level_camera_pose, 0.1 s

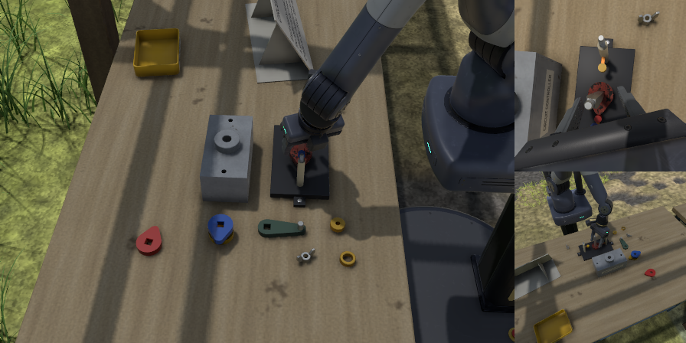R 84 897 864, -12 93 36, 95 0 32, 62. Base. Camera 958, -1 75 66, 100 1 0
R521724466488593536595500532062 B500500500

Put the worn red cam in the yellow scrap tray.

R521728466488593536595501532062
